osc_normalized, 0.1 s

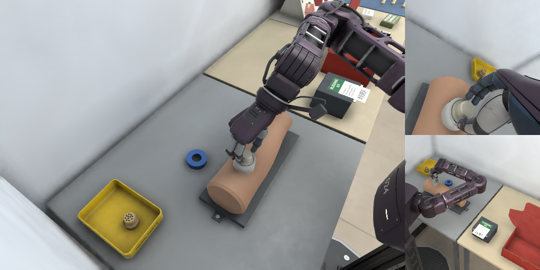R 393 -1 928, -1 0 -100, 53 85 0, 29, tips 12 17 105, 20 58 105, 5 58 105, -9 36 47, -18 35 43. Camera 338 332 1368, 28 -59 -76, -90 -43 0

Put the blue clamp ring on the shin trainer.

[0.006, -0.006, 0.116, -0.004, -0.010, 0.068, -0.75, 0.000, -0.018, 0.001, 0.000, 0.032, 0.001, 0.000, 0.031, 0.001, 0.000, 0.000, 0.000, 0.002, -0.007, 0.022]
